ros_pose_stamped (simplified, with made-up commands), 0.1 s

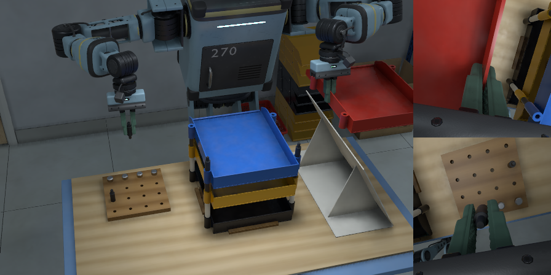R 412 -434 259, 26 -2 -96, -4 -100 1, 15. L 497 177 337, 26 0 -97, 0 -100 0, 3. Base. Camera 1759 -515 1240, -77 19 -60, 23 97 0
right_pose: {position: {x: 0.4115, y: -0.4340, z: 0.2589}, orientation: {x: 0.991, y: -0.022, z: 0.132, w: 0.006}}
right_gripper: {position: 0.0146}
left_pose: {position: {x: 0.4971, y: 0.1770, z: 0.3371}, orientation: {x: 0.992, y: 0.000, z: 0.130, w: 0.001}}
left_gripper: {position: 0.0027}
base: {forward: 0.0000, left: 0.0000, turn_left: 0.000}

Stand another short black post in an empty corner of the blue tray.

right_pose: {position: {x: 0.4109, y: -0.3802, z: 0.2771}, orientation: {x: 0.991, y: -0.002, z: 0.132, w: 0.003}}
right_gripper: {position: 0.0000}
left_pose: {position: {x: 0.4970, y: 0.1772, z: 0.3380}, orientation: {x: 0.991, y: 0.000, z: 0.130, w: -0.005}}
left_gripper: {position: 0.0003}
base: {forward: 0.0000, left: -0.0001, turn_left: 0.000}
